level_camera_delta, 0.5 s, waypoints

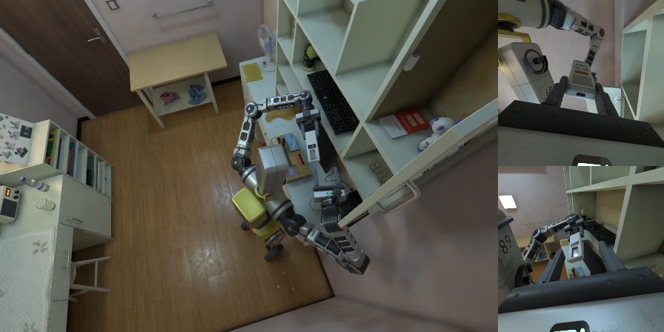R 236 850 387, 3 9 99, 98 -18 -2, 64. L 217 925 609, 3 11 -99, 93 -37 -1, 50. Base. Camera 1632, -7 89 44, 100 8 0

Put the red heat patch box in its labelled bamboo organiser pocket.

R509474536526528554500 L454667606554512466492 B500500500
